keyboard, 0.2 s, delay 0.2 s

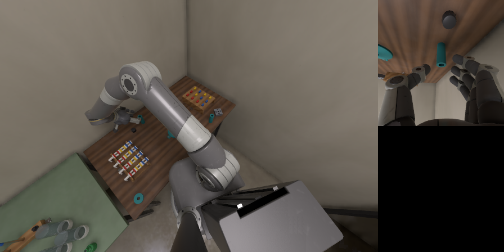R -387 744 506, 24 82 52, -89 -3 46, 49, tips 0 -38 176, 30 35 178, 0 35 178, -30 35 178. Base. Camera 868, 0 86 50, 100 0 0

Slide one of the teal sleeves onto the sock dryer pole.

> d5 f17 w10
